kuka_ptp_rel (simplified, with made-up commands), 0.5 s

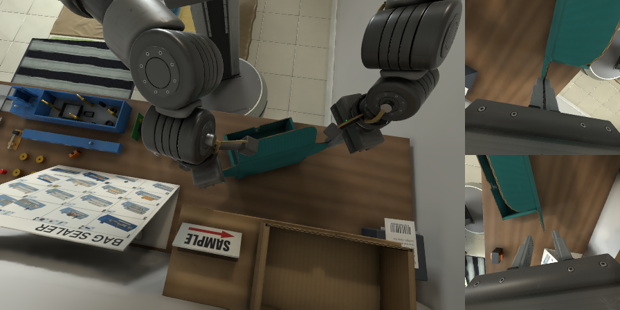R joints 119 3 -133 58 -61 47 -122, 668 -133 993, 5 10 -99, 100 1 5, 37. L joints 114 9 -128 62 -62 38 -122, 666 159 953, 5 -11 -99, -100 -1 -5, 2. Torso joints 639. Base. Camera 773 -105 1456, -26 3 -97, 23 97 -3

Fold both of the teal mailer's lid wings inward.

R: PTP_REL {A1 -3.76, A2 -0.15, A3 0.38, A4 0.20, A5 2.10, A6 -3.00, A7 0.93}
R: GRIP(0.1)
L: PTP_REL {A1 0.05, A2 0.08, A3 0.08, A4 0.19, A5 -0.01, A6 -0.11, A7 0.08}
L: GRIP(0.1)
